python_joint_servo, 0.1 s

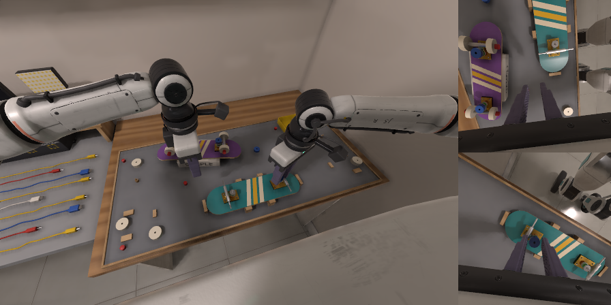R joints 77 64 -88 127 -101 85 43, 350 -249 891, 0 0 -100, -36 93 0, 32. L joints 86 13 -86 95 86 -93 -9, 420 0 946, 0 0 -100, -100 0 0, 26. Torso joints 387. Base. Camera 142 -21 1350, 59 -17 -79, -28 -96 0
right.servo_j([1.340, 1.111, -1.543, 2.224, -1.759, 1.488, 0.746])
right.gripper.move(0.032)
left.servo_j([1.496, 0.232, -1.509, 1.657, 1.502, -1.624, -0.149])
left.gripper.move(0.026)
torso.move(0.387)
base.move(0.000, 0.000, 0.000)

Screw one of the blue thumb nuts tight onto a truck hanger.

right.servo_j([1.378, 1.109, -1.583, 2.222, -1.748, 1.475, 0.279])
left.servo_j([1.498, 0.232, -1.507, 1.657, 1.504, -1.625, -0.149])
